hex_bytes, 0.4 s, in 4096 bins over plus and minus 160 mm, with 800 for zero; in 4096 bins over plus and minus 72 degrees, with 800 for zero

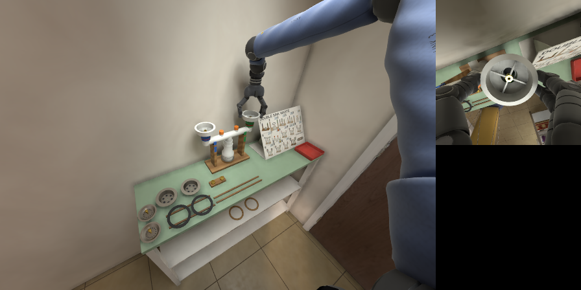R 197 399 804, 0 100 1, 100 0 8, 101, tips 0 -63 177, 15 61 178, -15 61 178. Base. Head -8 38. Camera 719, 0 62 78, 100 0 0

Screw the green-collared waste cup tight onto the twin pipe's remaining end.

80E8098098027FDCC675F8008607FF8007A47FE80079D7FC800800800800800
